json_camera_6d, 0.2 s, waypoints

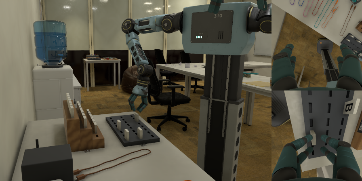R 3 102 1349, -22 97 13, -92 -16 -36, 19, tips 19 -18 130, 19 18 131, -19 18 131, -19 -18 131. L 280 -232 665, 0 98 21, -77 -13 62, 112, tips 19 66 131, 19 -66 131, -19 -66 131, -19 66 131. Base. Camera 468, 1 -98 -20
{"right": {"position": [0.003, 0.102, 1.349], "rotation": [0.325, 0.196, -0.925, -0.920, -0.162, -0.358], "gripper": 0.019, "thumb": [0.019, -0.018, 0.130], "index": [0.019, 0.018, 0.131], "middle": [-0.019, 0.018, 0.131], "ring": [-0.019, -0.018, 0.131]}, "left": {"position": [0.280, -0.232, 0.665], "rotation": [-0.636, 0.156, -0.756, -0.772, -0.134, 0.622], "gripper": 0.112, "thumb": [0.019, 0.066, 0.131], "index": [0.019, -0.066, 0.131], "middle": [-0.019, -0.066, 0.131], "ring": [-0.019, 0.066, 0.131]}, "base": [0.000, 0.000, 0.000]}

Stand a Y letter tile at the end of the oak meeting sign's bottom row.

{"right": {"position": [0.006, 0.108, 1.353], "rotation": [0.325, 0.198, -0.925, -0.920, -0.159, -0.357], "gripper": 0.019, "thumb": [0.019, -0.018, 0.130], "index": [0.019, 0.017, 0.131], "middle": [-0.019, 0.018, 0.131], "ring": [-0.019, -0.017, 0.131]}, "left": {"position": [0.280, -0.232, 0.664], "rotation": [-0.636, 0.155, -0.756, -0.772, -0.134, 0.622], "gripper": 0.112, "thumb": [0.019, 0.066, 0.131], "index": [0.019, -0.066, 0.131], "middle": [-0.019, -0.066, 0.131], "ring": [-0.019, 0.066, 0.131]}, "base": [0.000, 0.000, 0.000]}
